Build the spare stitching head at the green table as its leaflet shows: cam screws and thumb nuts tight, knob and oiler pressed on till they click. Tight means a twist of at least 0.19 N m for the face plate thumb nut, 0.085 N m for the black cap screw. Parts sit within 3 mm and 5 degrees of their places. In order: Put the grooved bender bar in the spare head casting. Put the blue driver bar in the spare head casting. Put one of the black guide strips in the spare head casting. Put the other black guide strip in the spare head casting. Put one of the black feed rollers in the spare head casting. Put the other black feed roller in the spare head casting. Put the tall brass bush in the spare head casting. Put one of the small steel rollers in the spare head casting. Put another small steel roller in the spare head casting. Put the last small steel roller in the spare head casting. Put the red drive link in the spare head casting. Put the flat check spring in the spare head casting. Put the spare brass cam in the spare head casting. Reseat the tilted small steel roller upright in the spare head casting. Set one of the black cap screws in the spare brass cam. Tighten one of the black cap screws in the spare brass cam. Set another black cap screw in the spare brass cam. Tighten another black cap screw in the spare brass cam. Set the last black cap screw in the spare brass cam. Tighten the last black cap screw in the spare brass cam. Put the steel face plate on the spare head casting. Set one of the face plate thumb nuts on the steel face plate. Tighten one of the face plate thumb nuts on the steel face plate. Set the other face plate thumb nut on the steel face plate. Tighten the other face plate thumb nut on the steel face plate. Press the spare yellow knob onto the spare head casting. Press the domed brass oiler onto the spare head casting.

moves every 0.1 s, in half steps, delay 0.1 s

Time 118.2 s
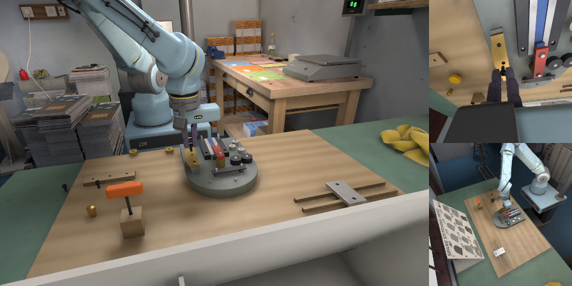C526 R483567380500600500598500522008e421472409

hold
hold
R498504499
R500510500
R500514500
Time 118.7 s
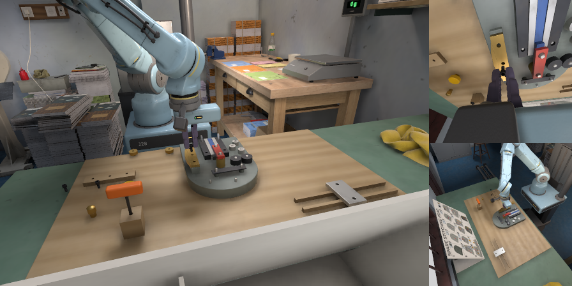C526 R483567380500600500598500522008e421472409

R500512500
R500512500
R500516500
R500514500
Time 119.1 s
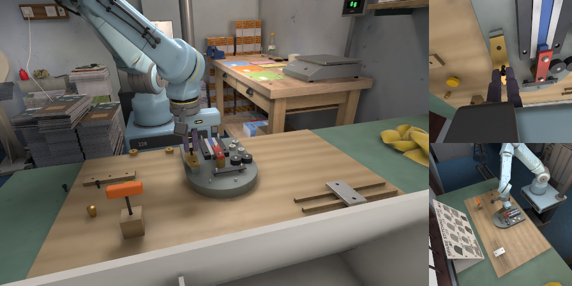C526 R483570380500600500598500522008e421473408

hold
hold
R500502500500528500500
R499502502500558500500
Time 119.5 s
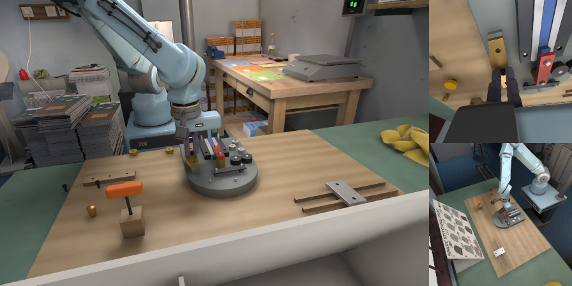C526 R483572380500600500598500522008e421474407

R501502503499582502500e541468525
R501502503499598502500e556458535
R501502503500604500500
R502502501500606500500
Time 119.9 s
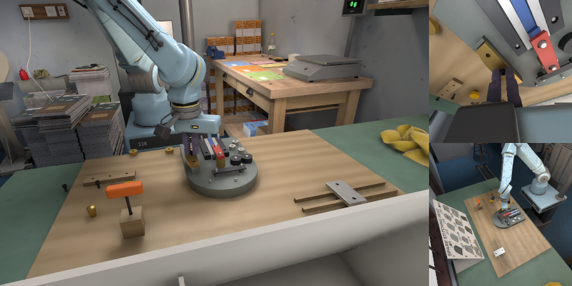C526 R483572381500600500594500466008e429469412

R502502501500608500500
R502502501499610502500
R503502499499610502500
R503502499499612502500
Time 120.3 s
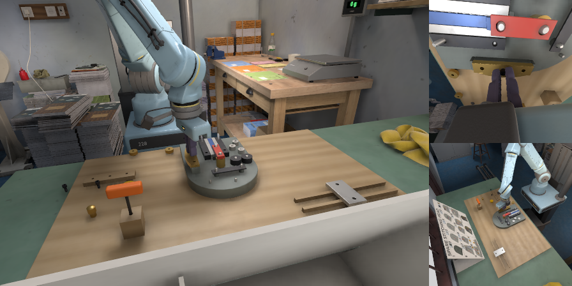C526 R483572382500600500540500408008e436464416

R503502499500612500500
R504502497500612500500
R504502497499610502500
R502502496499612502500
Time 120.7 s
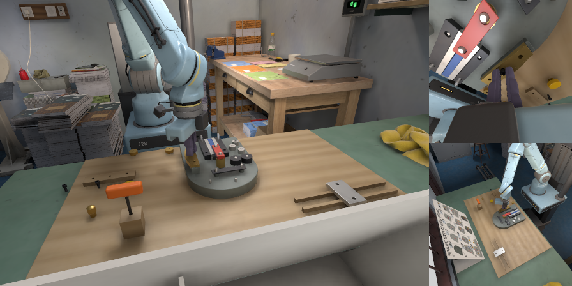C526 R484572382500600500458500409008e444461420

R502502496500612500500
R500502496500610500500
R500502496500610500500
R500502496500612500500
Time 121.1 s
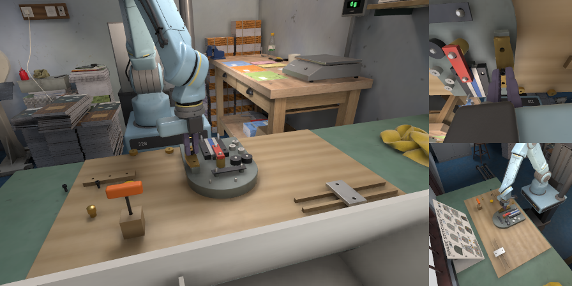C526 R485572381500600499404500471008e452460424

R498502495500612500500e527500509
R497502496500610500500
R497502496501610498500
R497502496501610498500
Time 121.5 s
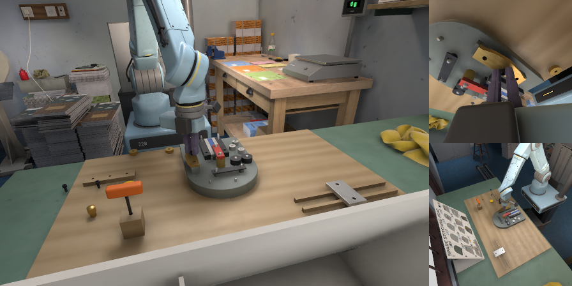C526 R485572380500600499415500552008e458459427

R496502498500610500500
R496502498500610500500
R496502500500612500500
R496502500500610500500
